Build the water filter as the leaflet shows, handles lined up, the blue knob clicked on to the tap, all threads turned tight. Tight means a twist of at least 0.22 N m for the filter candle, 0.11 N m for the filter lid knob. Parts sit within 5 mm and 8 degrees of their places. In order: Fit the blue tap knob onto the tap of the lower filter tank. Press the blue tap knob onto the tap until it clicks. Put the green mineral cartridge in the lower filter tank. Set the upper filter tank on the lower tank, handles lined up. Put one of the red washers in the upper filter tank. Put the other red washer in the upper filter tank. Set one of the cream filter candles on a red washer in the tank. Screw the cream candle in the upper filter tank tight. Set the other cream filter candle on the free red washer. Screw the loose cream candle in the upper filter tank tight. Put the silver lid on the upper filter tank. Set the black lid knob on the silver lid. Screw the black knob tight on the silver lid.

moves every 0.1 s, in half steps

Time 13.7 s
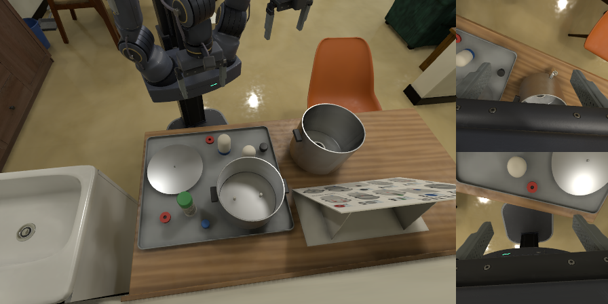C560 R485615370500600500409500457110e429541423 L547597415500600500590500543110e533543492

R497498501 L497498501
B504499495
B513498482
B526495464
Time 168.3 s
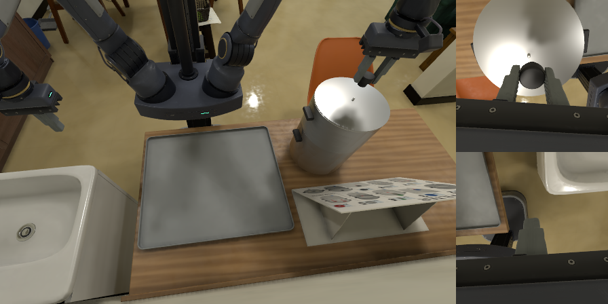C560 R390615335500600500401500489000e389541412 L592594358500600500400500509032e544546420

hold
L499498502500500500500
L497500501
hold
hold
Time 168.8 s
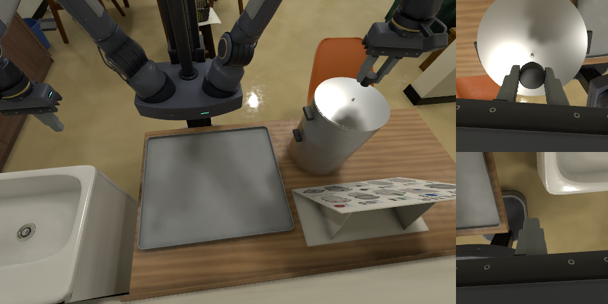C560 R390615335500600500401500489000e389541412 L593594358500600500400500509032e545546419

hold
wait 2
L499514502500498500500
L499530502502496501500
L499542502
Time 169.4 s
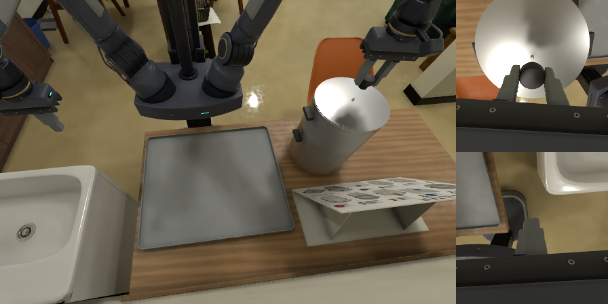C560 R390615335500600500401500489000e389541412 L593597358500600500400500507032e545546419

L497544501
L497536503
L499526504
L499522502
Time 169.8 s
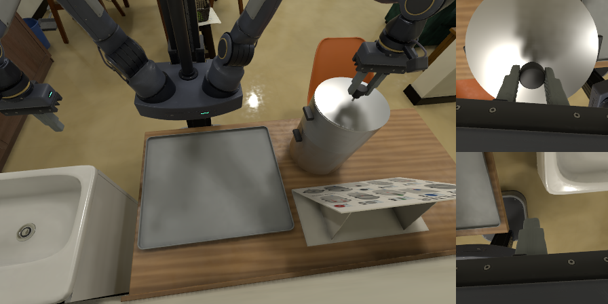C560 R390615335500600500401500489000e389541412 L593605358500600501400500507032e545546420

L500520500
hold
L499502502
hold
hold
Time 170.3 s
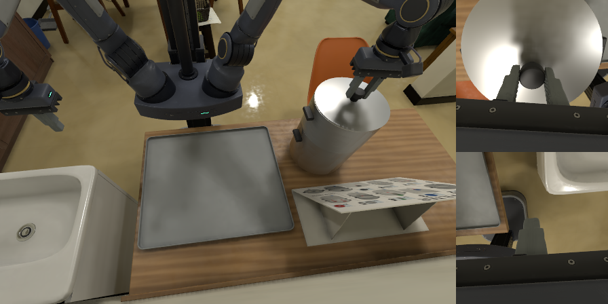C560 R390615335500600500401500489000e389541412 L593607357500600500400500507032e545546419

L499502502500546500500
L499504502500594500500
L499504502500614500500
L499504502500618500500
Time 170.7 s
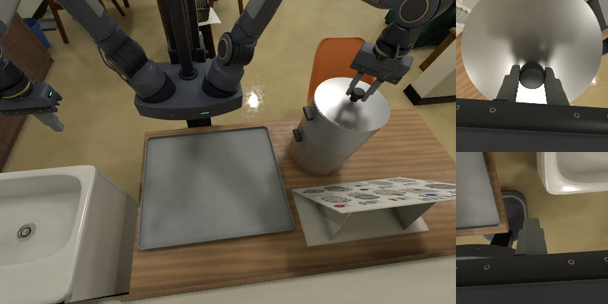C560 R390615335500600500401500489000e389541411 L593608357500600501423500564032e545547420

L499504502499618502500
L499504502499618502500
L499504502500616500500
L499504502500618500500
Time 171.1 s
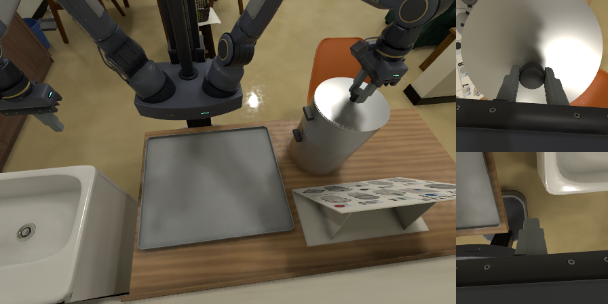C560 R390615335500600500401500489000e389541411 L593608357500600500495500600032e546547420

L499504502499620502500
L499504502499620502500e510504506
L499504504499618502500
L499504504499616502500
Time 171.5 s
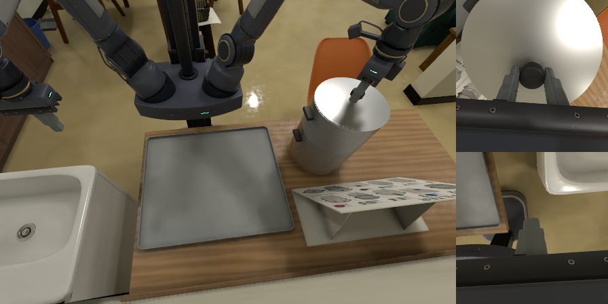C560 R390615335500600500401500489000e389541411 L593608357500600500571500570032e548547421

L499504504499616502500
L499504504499620502500
L499504504499618502500
L499504504499616502500
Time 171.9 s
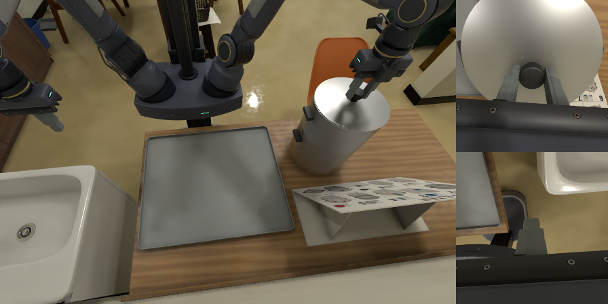C560 R390615335500600500401500489000e389541412 L593608357500600500600500493032e548548422

L499504504501620503500
L499504504501618503500
L499504504502620501500
L499502504502618501500
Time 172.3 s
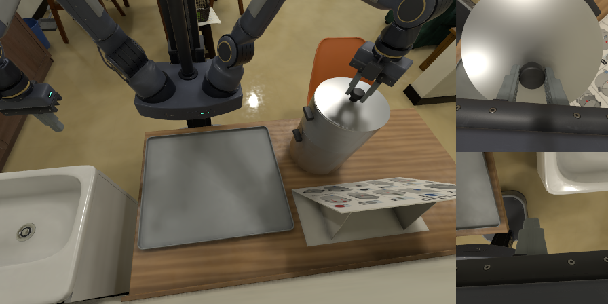C560 R390615335500600500401500489000e389541412 L592608357501600500561500421032e549548423

L499502504501618503500
L499502504501610503510
L499502504502574501500
hold
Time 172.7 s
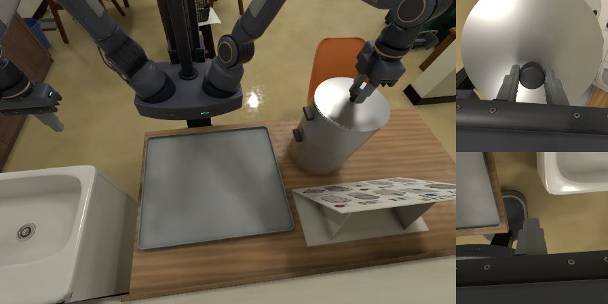C560 R390615335500600500401500489000e389541412 L592608357500600500504500400039e550548423

hold
L501500503500494500500
L499498502500454500500
L499498502500410500500
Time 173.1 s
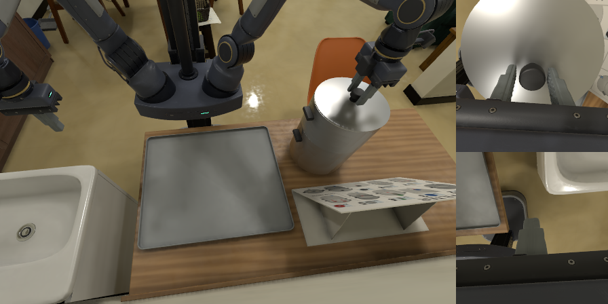C560 R390615335500600500401500489000e389541412 L592608357500600500525500403042e550548423

L497498501500388500500
L499498502500384500500
L499498502500384500500
L499498502500384500500
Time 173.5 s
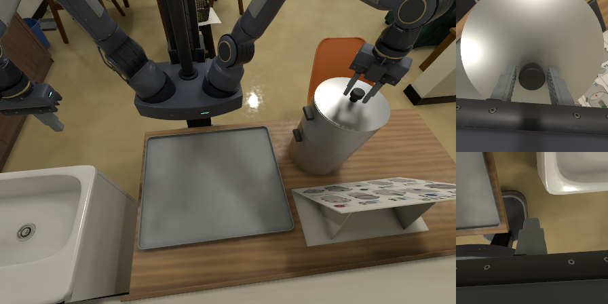C560 R390615335500600500401500489000e389541412 L593608357500600500588500453042e549548422

L499498502501382498500
L499498502501384498500
L499498502500384500500
L499498502500382500500
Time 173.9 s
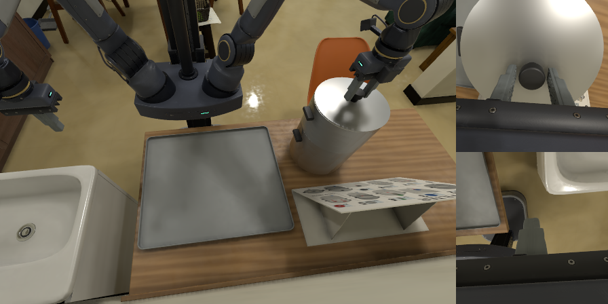C560 R390615335500600500401500489000e389541412 L593608357500600500594500535042e548547422

L499498502500382500500
L499498502500384500500e502502501
L499498504500382500500
L500498504500382500500
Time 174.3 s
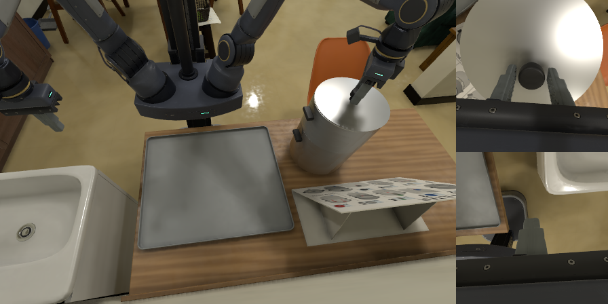C560 R390615335500600500401500489000e389541412 L593608357500600500538500593042e548547421

L497498501500382500500
L497498501501382498500
L499498502501382498500
L500498504501384498500
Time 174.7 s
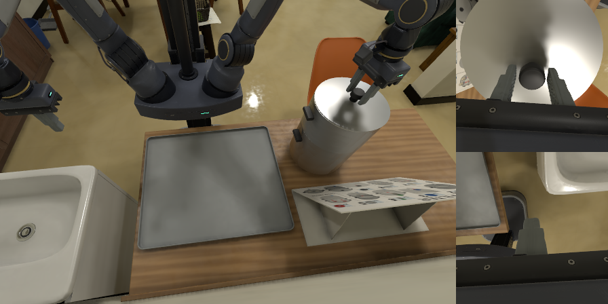C560 R390615335500600500401500489000e389541412 L593608357500600501456500590042e547547421

L499498502500384500500
L497498501498384499500
L497498501498382499500
L499498504500390500482
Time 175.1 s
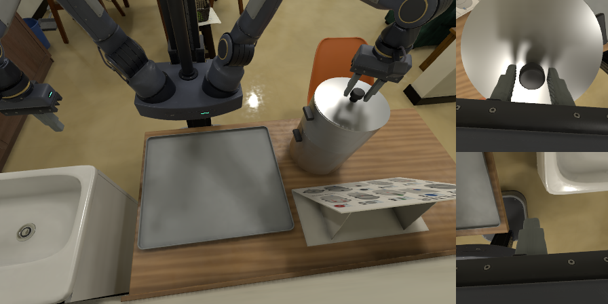C560 R390615335500600500401500489000e389541412 L592608357500600500404500528042e545547420

L499498504500428500500
L499498502500472500500
hold
hold
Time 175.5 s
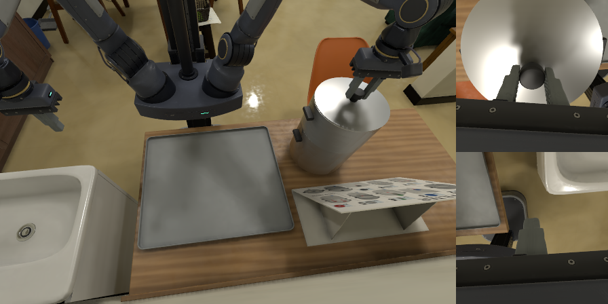C560 R390615335500600500401500489000e389541412 L593608357500600500400500507032e545547420

hold
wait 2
L499500502500546500500
L499502502500594500500
L499502502500614500500
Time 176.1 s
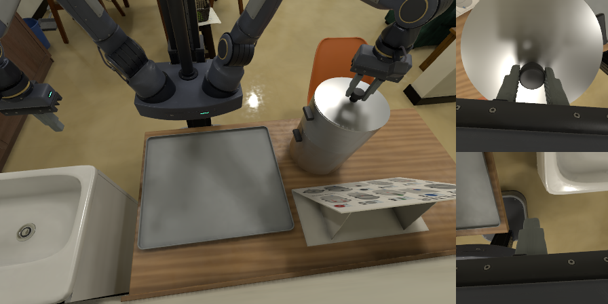C560 R390615335500600500401500489000e389541412 L593608357500600500412500547032e545547420

L499502502500618500500
L499502502500618500500
L499502502500616500500
L499502502500618500500
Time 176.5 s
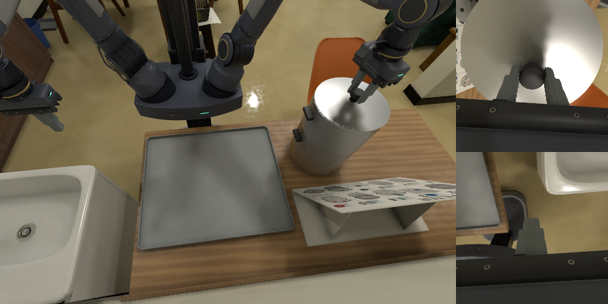C560 R390615335500600500401500489000e389541412 L593608357500600500476500597032e546547421

L499502502499616502500
L499502502499618502500
L499502502500616500500
L499502502500616500500
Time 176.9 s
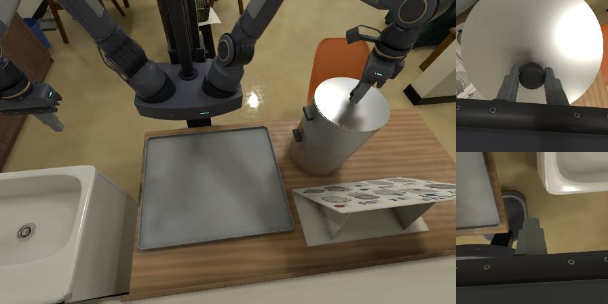C560 R390615335500600500401500489000e389541412 L593608357500600500556500583032e547547421

L499502502500616500500
L499502502499616502500
L499502502499618502500
L499502502499616502500
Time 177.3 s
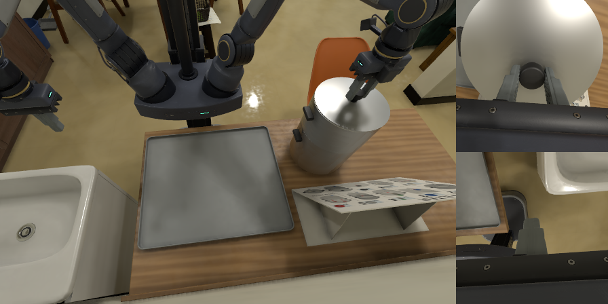C560 R390615335500600500401500489000e389541412 L593608357500600500599500513032e548547421

L499502502499616502500
L499502502499616502500e510504506
L499502502499618502500
L499502502499616502500
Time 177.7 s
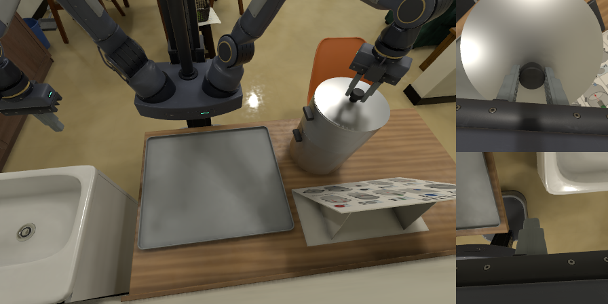C560 R390615335500600500401500489000e389541412 L593608357500600500577500436032e549548423

L499502502501618503500
L499502502501616503500
L499502504502610501510
L499502504502570501500
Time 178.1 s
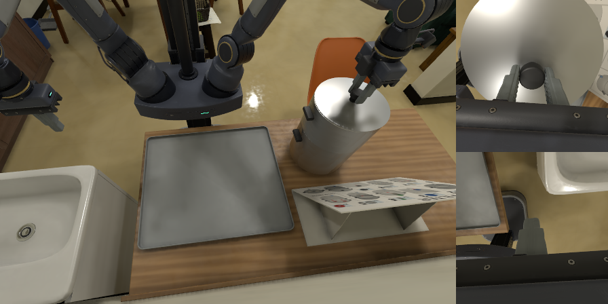C560 R390615335500600500401500489000e389541411 L593608357501600500509500400032e550548423

hold
hold
L499502504502500501500
hold
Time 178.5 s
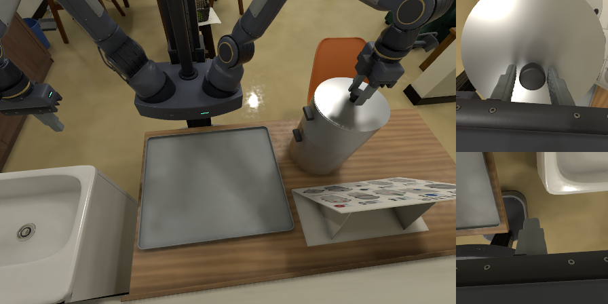C560 R390615335500600500401500489000e389541412 L593609358500600501503501400042e550548423

L499498502500492500500
L497498501500452500500
L497498501500412500500
L499498502500390500500
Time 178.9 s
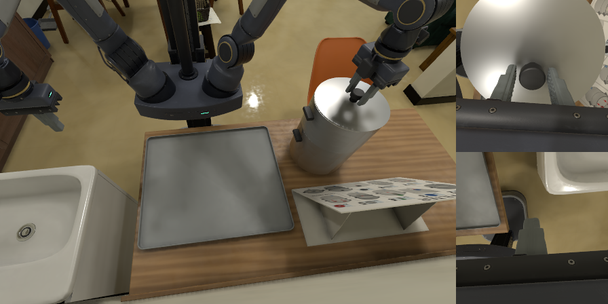C560 R390615335500600500401500489000e389541412 L592609357500600501544501410042e550548423

L499498502500384500500
L499498502501384498500
L499498502501382498500
L499498502500384500500
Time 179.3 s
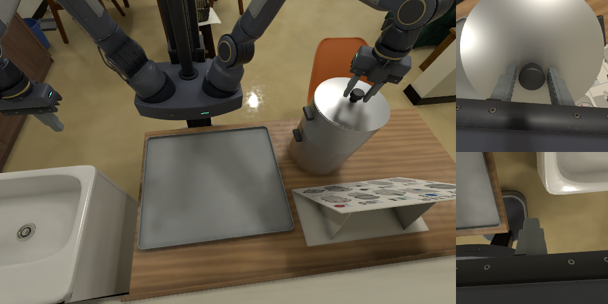C560 R390615335500600500401500489000e389541412 L593609357500600501596500472042e549548422

L499498502500382500500
L499498502501384498500
L499498502501386498500
L499496502500384500500
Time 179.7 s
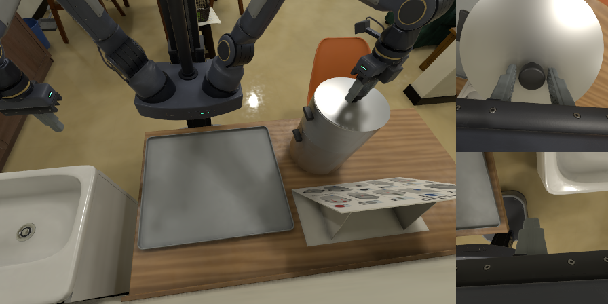C560 R390615335500600500401500489000e389541412 L593608357500600501585500553042e548547421

L499498502498384499500
L499498502500384500500
L499498504500382500500
L499498502500382500500
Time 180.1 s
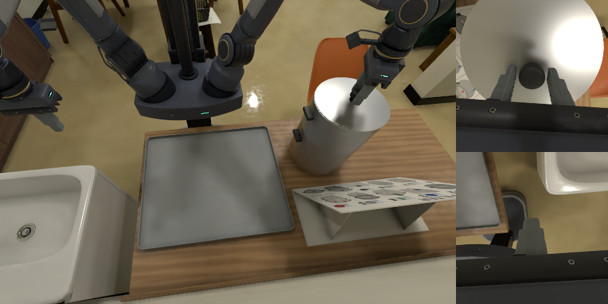C560 R390615335500600500401500489000e389541412 L593608357500600500518500598042e547547421

L499498502501382498500
L499498502501382498500
L499498504500382500500e501500503
L497498503500384500500
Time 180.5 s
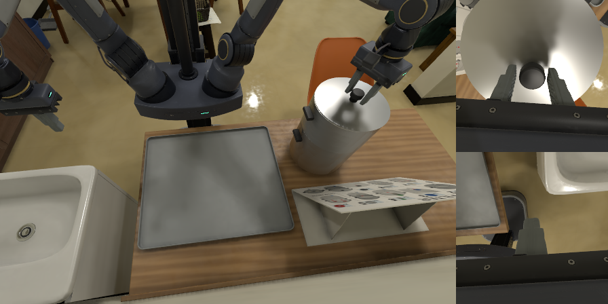C560 R390615335500600500401500489000e389541412 L593608357500600500438500578042e546547420

L499498504500386500500
L497498501501384498500
L499498502501390498482
L499498502500430500500
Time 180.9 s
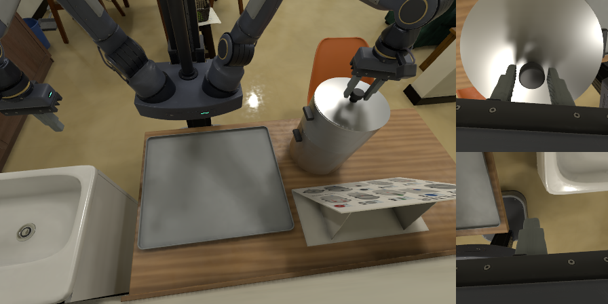C560 R390615335500600500401500489000e389541412 L593608357500600501401500512041e546547420

hold
hold
hold
hold
L499500502498546499500
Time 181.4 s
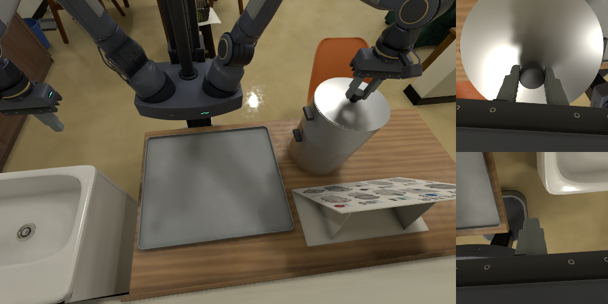C560 R390615335500600500401500489000e389541412 L593608357500600501400500510032e546547420

L499502502498592499500
L499502502500616500500
L499502502500618500500
L499502502500618500500
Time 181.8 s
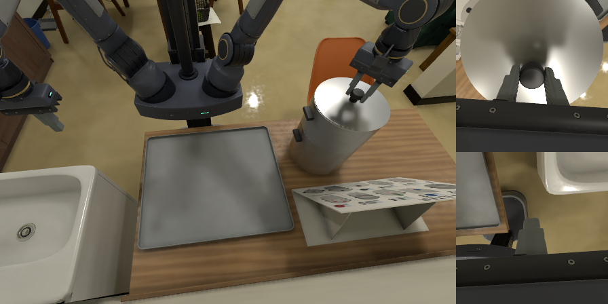C560 R390615335500600500401500489000e389541412 L593608357500600500438500579032e546547420

L499502502500618500500
L499502502499616502500
L499502502499616502500
L499502502499618502500
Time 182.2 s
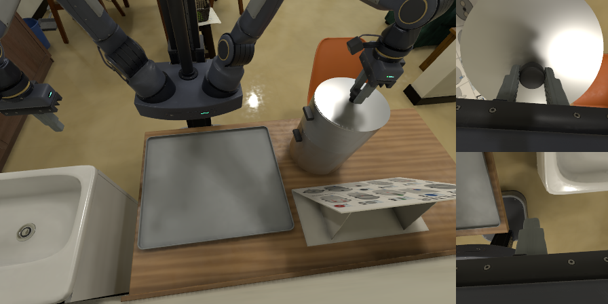C560 R390615335500600500401500489000e389541412 L593608357500600500518500598032e547547421

L499502502500618500500
L499502502500616500500
L499502504499618502500
L499502504499616502500
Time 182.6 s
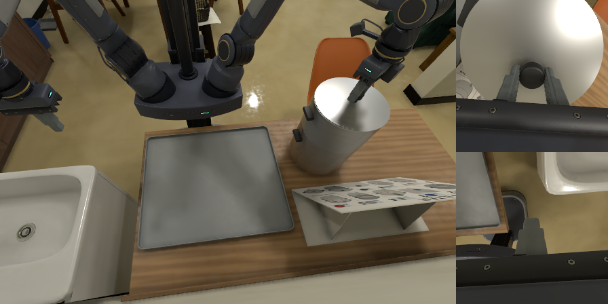C560 R390615335500600500401500489000e389541412 L593608357500600500585499552032e548547421

L499502504499616502500
L499502502499616502500
L499502502499618502500
L499502502499614502500
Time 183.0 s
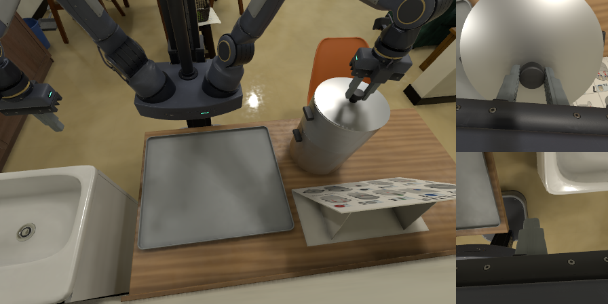C560 R390615335500600500401500489000e389541412 L593608357501600500596499473032e548548422

L499502504501618503500
L499502504501618503500
L499502504501618503500
L499502504501614503500
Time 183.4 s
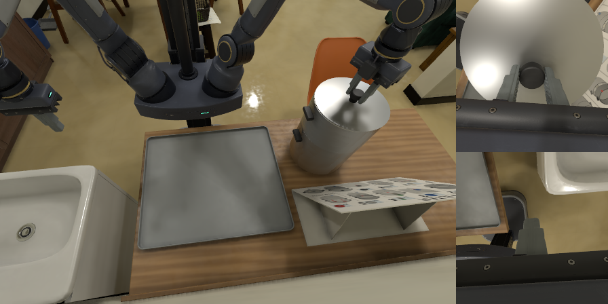C560 R390615335500600500401500489000e389541411 L592608357500600500544500410032e549548423

L499502504501608503510e512508502
L499502502502570501500
L499502502502528501500
hold
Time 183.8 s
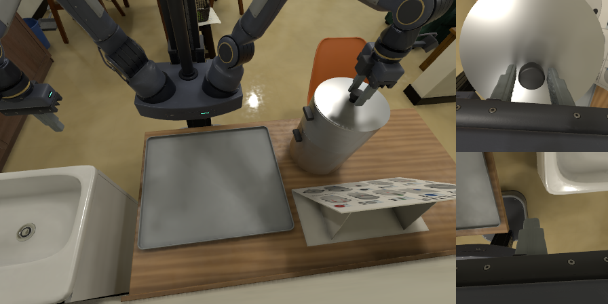C560 R390615335500600500401500489000e389542411 L593609357500600500503500400042e550549423

L499498504500492500500
L499498504500452500500
L499498504500410500500
L499498502500388500500
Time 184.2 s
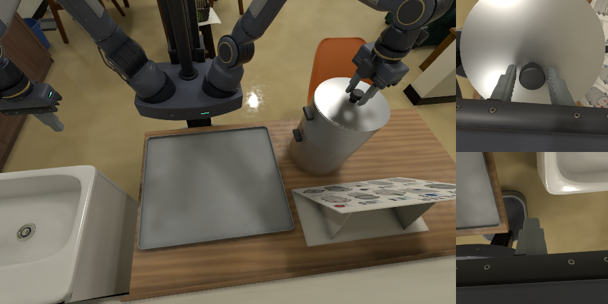C560 R390615335500600500401500489000e389542412 L593609357500600500544500410042e550548423

L499498502500384500500
L499498502500382500500
L499498502500384500500
L499498502501382498500
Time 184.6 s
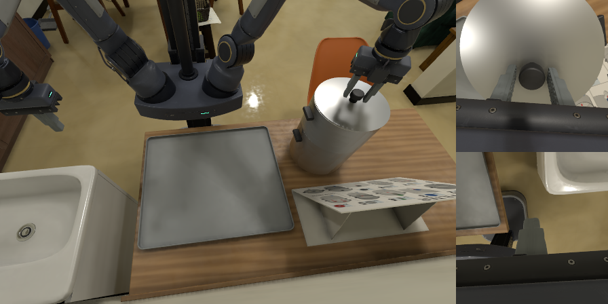C560 R390615335500600500401500489000e389542412 L593609357500600500596500473042e549548422

L499498502501382498500
L499498502500386500500
L499498502500384500500
L499498502500382500500
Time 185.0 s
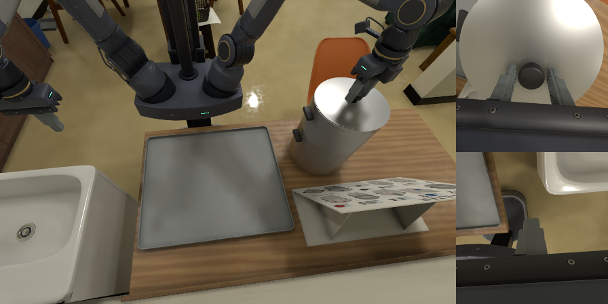C560 R390615335500600500401500489000e389541412 L593609357500600500585500553042e548548422

L497498501500382500500
L499498502500382500500
L499498502500382500500
L499498504500386500500
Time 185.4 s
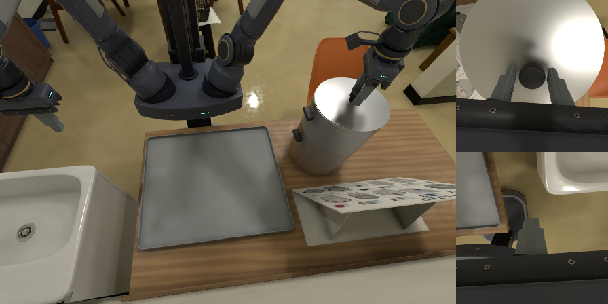C560 R390615335500600500401500489000e389542412 L593609357500600500517500599042e547547421

L499498504500386500500
L499498502501384498500
L499498502501384498500
L499498502500382500500
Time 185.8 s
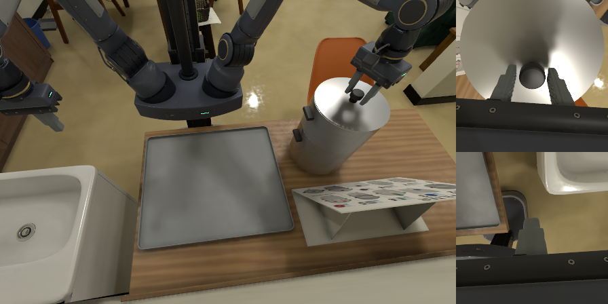C560 R390615335500600500401500489000e389542412 L593608357500600501438500578042e546547420

L499498504500384500500
L499498502501386498500
L497498501501392498482
L499498502498430499500
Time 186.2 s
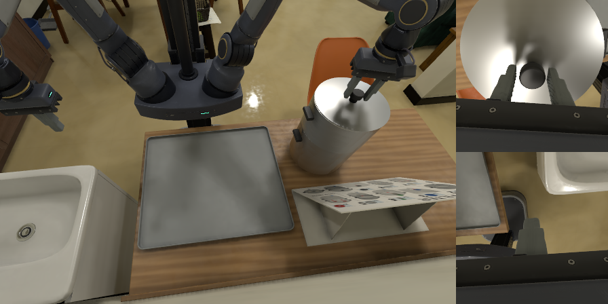C560 R390615335500600500401500489000e389542412 L593608357500600501401500512042e545547419

hold
L499498504
hold
hold
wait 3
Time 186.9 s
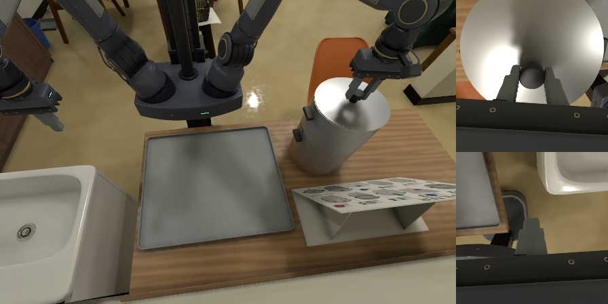C560 R390615335500600500401500489000e389542412 L593608357500600500400500507032e545546420

L499500502500546500500
L499502502500592500500e511504504
L499502502500616500500
L499502502500616500500
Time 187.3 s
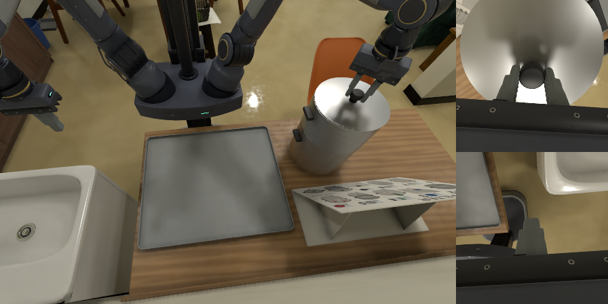C560 R390615335500600500401500489000e389541412 L593608357500600500423500564032e546547420

L499504502500616500500
L499504502500618500500
L499504502500618500500
L499504502500618500500
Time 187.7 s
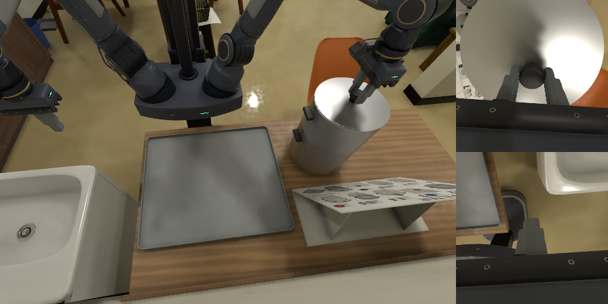C560 R390615335500600500401500489000e389541412 L593608357500600500496500600032e547547421

L499504502499614502500
L499504502499618502500
L499504502500618500500
L499504502500616500500
